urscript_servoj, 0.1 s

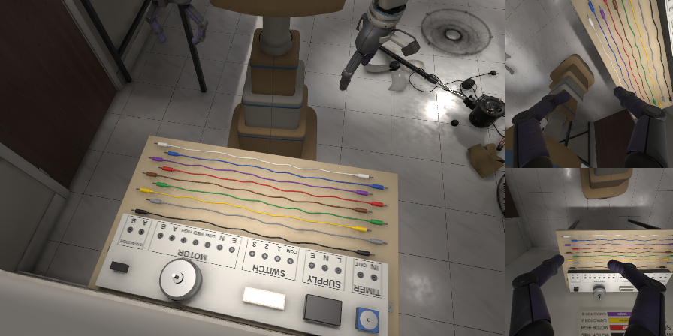R joints 145 14 -124 92 -71 47 78, 408 -195 385, 8 -1 -100, 13 99 0, 66, tips 0 -47 146, 0 35 137. L joints 136 12 -133 78 -68 54 -65, 438 209 347, -5 -7 -100, 83 -56 0, 66, tips 0 47 146, 0 -35 137. Torso joints 583. Base. Camera 975 56 890, -45 -9 -89, -11 99 -4
servoj([2.5222, 0.2447, -2.1726, 1.5971, -1.2305, 0.8126, 1.3656]) # right
rq_move(122) # right
set_thumb([0.000, -0.047, 0.146]) # right
set_index([0.000, 0.035, 0.137]) # right
servoj([2.3708, 0.2094, -2.3164, 1.3590, -1.1781, 0.9351, -1.1264]) # left
rq_move(122) # left
set_thumb([0.000, 0.047, 0.146]) # left
set_index([0.000, -0.035, 0.137]) # left
set_torso([0.583])
set_base([0.000, 0.000, 0.0000])

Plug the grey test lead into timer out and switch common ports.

servoj([2.4695, 0.3088, -2.1622, 1.6805, -1.2025, 0.6885, 1.4407]) # right
rq_move(155) # right
set_thumb([0.000, -0.039, 0.139]) # right
set_index([0.000, 0.024, 0.131]) # right
servoj([2.2934, 0.3090, -2.2235, 1.4021, -1.2075, 0.8126, -0.8478]) # left
rq_move(154) # left
set_thumb([0.000, 0.039, 0.139]) # left
set_index([0.000, -0.025, 0.131]) # left
